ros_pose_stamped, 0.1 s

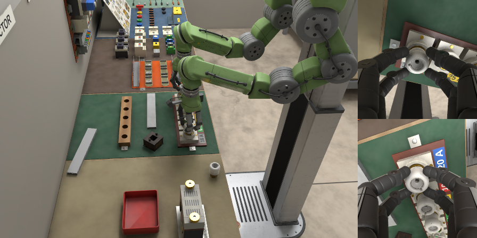R 412 -138 82, -1 0 -100, -97 26 0, 17, tips 18 -17 146, 18 16 146, -18 16 145, -18 -17 146. L 414 117 82, 0 0 -100, 28 -96 0, 23, tips 19 19 146, 18 -20 146, -18 -20 146, -18 20 146. Base. Camera 549 1083 927, -8 -76 -64, -100 8 2
right_pose: {position: {x: 0.4125, y: -0.1385, z: 0.0823}, orientation: {x: 0.610, y: -0.792, z: -0.001, w: 0.003}}
right_gripper: {position: 0.0169}
right_thumb: {thumb_x: 0.0184, thumb_y: -0.0170, thumb_z: 0.1456}
right_index: {index_x: 0.0184, index_y: 0.0159, index_z: 0.1455}
right_middle: {middle_x: -0.0184, middle_y: 0.0161, middle_z: 0.1450}
right_ring: {ring_x: -0.0184, ring_y: -0.0167, ring_z: 0.1455}
left_pose: {position: {x: 0.4135, y: 0.1172, z: 0.0816}, orientation: {x: -0.990, y: -0.140, z: 0.001, w: 0.000}}
left_gripper: {position: 0.0234}
left_thumb: {thumb_x: 0.0190, thumb_y: 0.0195, thumb_z: 0.1457}
left_index: {index_x: 0.0184, index_y: -0.0199, index_z: 0.1458}
left_middle: {middle_x: -0.0184, middle_y: -0.0205, middle_z: 0.1455}
left_ring: {ring_x: -0.0184, ring_y: 0.0199, ring_z: 0.1457}
base: {forward: 0.0000, left: 0.0000, turn_left: 0.000}

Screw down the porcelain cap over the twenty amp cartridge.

right_pose: {position: {x: 0.4128, y: -0.1384, z: 0.0816}, orientation: {x: 0.494, y: -0.869, z: 0.001, w: 0.000}}
right_gripper: {position: 0.0010}
right_thumb: {thumb_x: 0.0184, thumb_y: -0.0100, thumb_z: 0.1436}
right_index: {index_x: 0.0184, index_y: 0.0072, index_z: 0.1426}
right_middle: {middle_x: -0.0184, middle_y: 0.0100, middle_z: 0.1429}
right_ring: {ring_x: -0.0184, ring_y: -0.0077, ring_z: 0.1425}
left_pose: {position: {x: 0.4135, y: 0.1172, z: 0.0820}, orientation: {x: -0.930, y: -0.367, z: 0.001, w: 0.000}}
left_gripper: {position: 0.0248}
left_thumb: {thumb_x: 0.0190, thumb_y: 0.0196, thumb_z: 0.1457}
left_index: {index_x: 0.0184, index_y: -0.0210, index_z: 0.1458}
left_middle: {middle_x: -0.0184, middle_y: -0.0215, middle_z: 0.1455}
left_ring: {ring_x: -0.0184, ring_y: 0.0206, ring_z: 0.1458}
base: {forward: 0.0001, left: 0.0001, turn_left: 0.000}
